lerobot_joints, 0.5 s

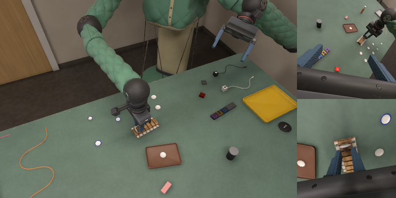R joints 79 0 -77 60 -106 94 90, 903 207 40, 0 0 -100, -53 -85 0, 23. L joints -3 66 28 143 63 -77 -134, 579 442 266, 81 -14 -57, -1 -98 22, 110. Torso joints 568. Camera 1319 444 766, -59 -28 -76, -42 91 0
{"right_j1.pos": 79.0, "right_j2.pos": -0.2, "right_j3.pos": -77.4, "right_j4.pos": 60.2, "right_j5.pos": -106.3, "right_j6.pos": 94.4, "right_j7.pos": 90.3, "right_grip.pos": 21, "left_j1.pos": -2.7, "left_j2.pos": 65.7, "left_j3.pos": 27.8, "left_j4.pos": 142.7, "left_j5.pos": 62.6, "left_j6.pos": -77.0, "left_j7.pos": -133.8, "left_grip.pos": 100, "t1.pos": 568.0}

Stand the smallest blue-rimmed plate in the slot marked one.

{"right_j1.pos": 78.2, "right_j2.pos": -0.3, "right_j3.pos": -78.0, "right_j4.pos": 59.8, "right_j5.pos": -106.7, "right_j6.pos": 93.4, "right_j7.pos": 90.1, "right_grip.pos": 21, "left_j1.pos": -2.7, "left_j2.pos": 65.7, "left_j3.pos": 27.8, "left_j4.pos": 142.7, "left_j5.pos": 62.6, "left_j6.pos": -77.0, "left_j7.pos": -133.8, "left_grip.pos": 100, "t1.pos": 568.0}
